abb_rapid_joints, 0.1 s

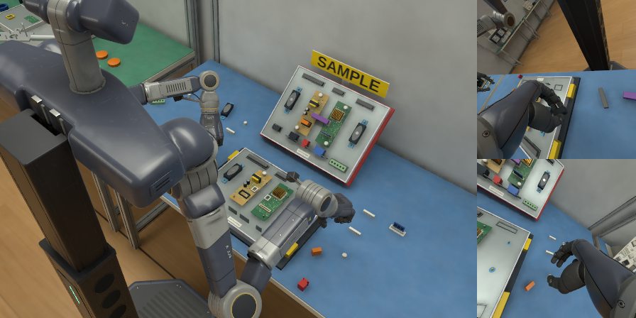R joints 105 42 -92 108 36 -65 12, 417 -403 953, 0 0 -100, 98 -21 0, 25, tips 15 27 124, 24 67 125, 6 67 125, -10 40 66, -21 39 59. L joints 26 46 -66 69 77 -99 -100, 416 75 909, 0 0 -100, 72 69 0, 11, tips 15 -33 124, 24 -58 126, 6 -59 125, -10 -42 56, -22 -42 51. Torso joints 688. Base. Camera -307 -677 1978, 52 44 -73, 65 -76 1
T_ROB_R: MoveAbsJ [105.0,42.3,-92.5,107.6,35.9,-64.7,12.1], vmax, fine, tool0;
T_ROB_R: g_MoveTo 25.1;
T_ROB_R: Set_thumb [15.4,26.8,124.4];
T_ROB_R: Set_index [23.9,66.9,124.9];
T_ROB_R: Set_middle [6.2,66.9,124.9];
T_ROB_R: Set_ring [-9.8,40.1,66.2];
T_ROB_R: Set_little [-21.0,39.0,59.3];
T_ROB_L: MoveAbsJ [25.6,45.8,-65.6,69.1,77.3,-99.0,-99.9], vmax, fine, tool0;
T_ROB_L: g_MoveTo 11.0;
T_ROB_L: Set_thumb [14.8,-32.6,123.9];
T_ROB_L: Set_index [23.5,-58.3,125.6];
T_ROB_L: Set_middle [6.3,-58.8,125.4];
T_ROB_L: Set_ring [-9.9,-42.0,56.0];
T_ROB_L: Set_little [-21.9,-42.2,50.9];
Set_torso [687.8];
Set_base [0.0,0.0,0.0];

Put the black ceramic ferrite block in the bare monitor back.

T_ROB_R: MoveAbsJ [105.1,42.2,-92.6,107.5,35.8,-64.6,12.0], vmax, fine, tool0;
T_ROB_R: Set_thumb [15.6,26.7,125.0];
T_ROB_R: Set_little [-21.6,39.1,59.5];
T_ROB_L: MoveAbsJ [21.6,46.5,-67.3,69.1,78.3,-100.8,-103.3], vmax, fine, tool0;
T_ROB_L: g_MoveTo 0.0;
T_ROB_L: Set_thumb [16.2,-48.7,118.8];
T_ROB_L: Set_index [21.9,-49.8,122.6];
T_ROB_L: Set_middle [5.7,-51.4,121.9];
T_ROB_L: Set_ring [-10.4,-41.5,56.7];
T_ROB_L: Set_little [-21.4,-41.8,51.1];
Set_torso [688.8];
Set_base [0.2,0.0,0.0];
